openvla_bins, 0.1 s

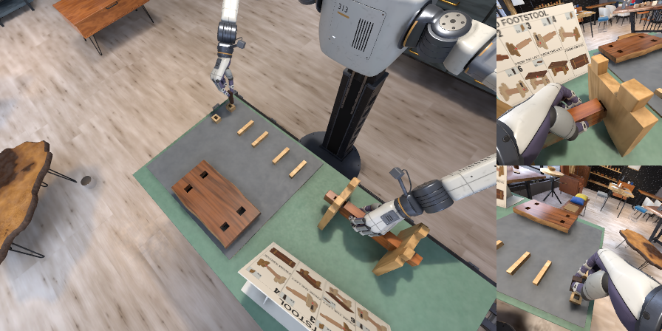R -80 -310 1084, 35 65 68, -72 65 -25, 0, tips 14 37 124, 16 57 126, 6 44 65, -9 41 57, -21 41 52. L 355 162 839, -23 13 96, 73 -63 26, 24, tips 14 -27 124, 20 -66 125, 4 -65 125, -13 -64 121, -29 -63 109. Base. Camera 946, -10 -46 -88

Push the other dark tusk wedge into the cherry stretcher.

138 139 116 127 128 127 0 128 128 128 128 128 128 128 129 127 128 128 128 128 128 128 128 128 128 128 128 128 23 128 128 128 128 128 128 128 128 128 128 128 128 128 128 128 128 128 128
